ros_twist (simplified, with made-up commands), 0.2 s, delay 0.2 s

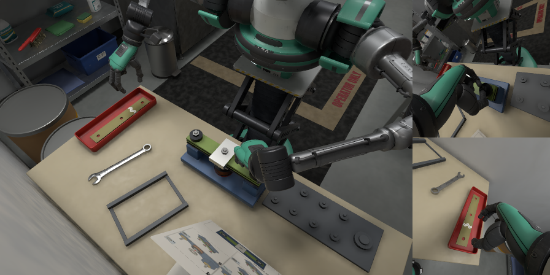R 401 -339 953, 0 1 -100, 98 -20 -1, 54, tips 15 12 125, 24 81 125, 7 81 125, -10 40 66, -22 39 60. L 447 172 959, 1 0 -100, 71 70 0, 5, tips 19 -32 107, 18 -59 108, 6 -45 62, -10 -43 56, -22 -42 51. Base. Camera 772 282 1542, -46 -38 -80, -60 80 -3

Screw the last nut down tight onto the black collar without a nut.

right_twist: {linear: {x: 0.000, y: 0.000, z: 0.000}, angular: {x: 0.00, y: 0.00, z: 0.00}}
right_gripper: {position: 0.054}
right_thumb: {thumb_x: 0.000, thumb_y: 0.000, thumb_z: 0.000}
right_index: {index_x: 0.000, index_y: 0.000, index_z: 0.000}
right_middle: {middle_x: 0.000, middle_y: 0.000, middle_z: 0.000}
right_ring: {ring_x: 0.000, ring_y: 0.000, ring_z: 0.000}
right_little: {little_x: 0.000, little_y: 0.000, little_z: 0.000}
left_twist: {linear: {x: 0.000, y: -0.003, z: -0.001}, angular: {x: -0.01, y: 0.01, z: -0.53}}
left_gripper: {position: 0.000}
left_thumb: {thumb_x: 0.000, thumb_y: 0.000, thumb_z: 0.000}
left_index: {index_x: 0.000, index_y: 0.000, index_z: 0.000}
left_middle: {middle_x: 0.000, middle_y: 0.000, middle_z: 0.000}
left_ring: {ring_x: 0.000, ring_y: 0.000, ring_z: 0.000}
left_little: {little_x: 0.000, little_y: 0.000, little_z: 0.000}
cmd_vel: {linear: {x: 0.000, y: 0.000}, angular: {z: 0.00}}
